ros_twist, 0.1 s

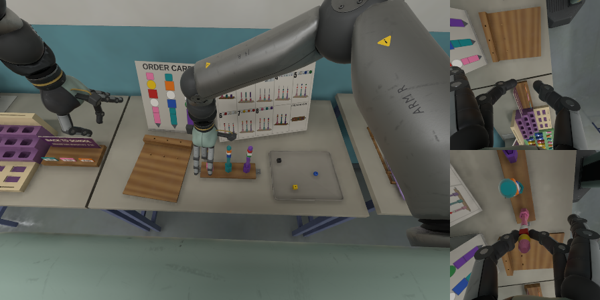R 477 77 160, -1 0 -100, -99 12 1, 12, tips 0 -17 144, 23 78 145, 0 13 146, -23 85 143. L 446 377 334, 0 -1 -100, -95 30 0, 27, tips 0 23 144, 23 -100 131, 0 -22 146, -23 -102 129. Base. Head 2 59. Camera 123 6 758, 52 2 -86, 4 -100 0

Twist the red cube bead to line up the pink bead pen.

right_twist: {linear: {x: 0.000, y: 0.000, z: 0.000}, angular: {x: 0.00, y: 0.00, z: 0.00}}
right_gripper: {position: 0.013}
right_thumb: {thumb_x: 0.000, thumb_y: -0.011, thumb_z: 0.000}
right_index: {index_x: 0.000, index_y: 0.000, index_z: 0.000}
right_middle: {middle_x: 0.000, middle_y: 0.011, middle_z: 0.000}
right_ring: {ring_x: 0.000, ring_y: 0.000, ring_z: 0.000}
left_twist: {linear: {x: 0.000, y: 0.000, z: 0.000}, angular: {x: 0.00, y: 0.00, z: 0.00}}
left_gripper: {position: 0.027}
left_thumb: {thumb_x: 0.000, thumb_y: 0.000, thumb_z: 0.000}
left_index: {index_x: 0.000, index_y: 0.000, index_z: 0.000}
left_middle: {middle_x: 0.000, middle_y: 0.000, middle_z: 0.000}
left_ring: {ring_x: 0.000, ring_y: 0.000, ring_z: 0.000}
cmd_vel: {linear: {x: 0.000, y: 0.000}, angular: {z: 0.00}}
head: {pan: 0.00, tilt: 0.00}
